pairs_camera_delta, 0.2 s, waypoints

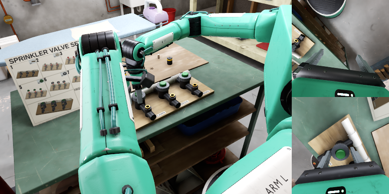R -30 -8 920, 8 79 61, -16 -59 79, 65. L -72 72 559, 9 79 61, -37 59 -72, 110. Base. Camera 629, -8 -79 -61

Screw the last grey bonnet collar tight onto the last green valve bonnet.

R: position x=+0 y=+0 z=-1 rotation rx=-2.1 ry=-20.1 rz=-15.5 | L: position x=+0 y=-1 z=+0 rotation rx=+0.0 ry=+0.0 rz=+0.1 | base forward=+0 left=+0 turn_left=+0.0
